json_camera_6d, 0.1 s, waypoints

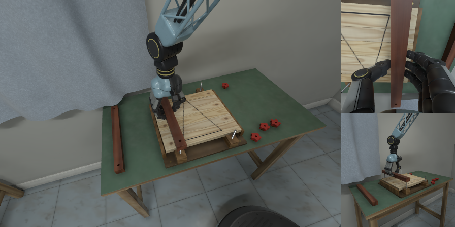R -12 -18 660, 2 68 74, -96 21 -17, 31, tips 0 -28 175, 30 26 178, 0 26 177, -30 26 178. Base. Camera 1385, -5 -67 -74
{"arm": {"position": [-0.012, -0.018, 0.660], "rotation": [0.271, 0.705, -0.655, -0.962, 0.214, -0.168], "gripper": 0.031, "thumb": [0.000, -0.028, 0.175], "index": [0.030, 0.026, 0.178], "middle": [0.000, 0.026, 0.177], "ring": [-0.030, 0.026, 0.178]}, "base": [0.000, 0.000, 0.000]}

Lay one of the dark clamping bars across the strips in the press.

{"arm": {"position": [-0.011, -0.014, 0.664], "rotation": [0.271, 0.706, -0.655, -0.962, 0.214, -0.168], "gripper": 0.016, "thumb": [0.000, -0.010, 0.169], "index": [0.030, 0.016, 0.174], "middle": [0.000, 0.018, 0.175], "ring": [-0.030, 0.016, 0.174]}, "base": [0.000, 0.000, 0.000]}
